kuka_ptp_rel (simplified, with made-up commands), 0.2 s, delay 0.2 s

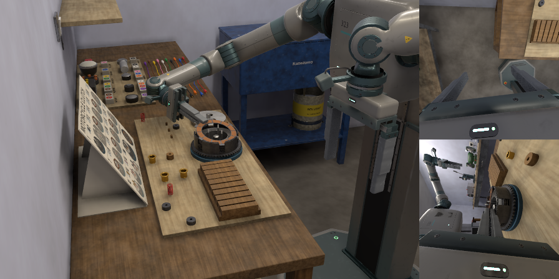R joints 35 55 -44 77 -41 95 -11, 486 -295 898, -33 92 -21, 7 -20 -98, 3. L joints -26 121 27 124 112 -73 45, 455 391 1081, 0 0 -100, 0 -100 0, 128. Torso joints 717. Base. Camera 1021 976 1552, -36 -81 -46, -91 41 -2

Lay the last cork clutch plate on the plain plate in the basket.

R: PTP_REL {A1 -0.02, A2 0.02, A3 0.02, A4 0.06, A5 0.00, A6 -0.03, A7 0.02}
R: GRIP(17.9)
